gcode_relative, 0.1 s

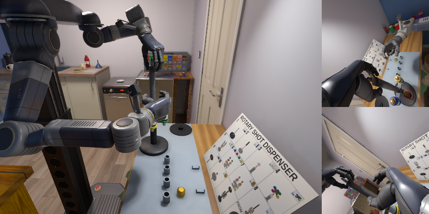R 440 -176 356, -29 96 2, 96 29 -1, 44, tips 15 17 124, 24 77 126, 6 76 125, -10 40 66, -21 39 59. L 421 -33 430, 0 1 -100, -73 68 0, 34, tips 15 -22 124, 24 -71 125, 6 -71 125, -10 -40 66, -21 -39 59. Base. Camera 485 -734 565, -3 91 -42, 100 4 0

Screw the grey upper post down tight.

T1 G91 G1 X0.0 Y0.0 Z0.0 A0.0 B0.0 C0.0 S44.4
T2 G91 G1 X0.1 Y0.0 Z-0.4 A0.1 B0.0 C11.2 S33.5
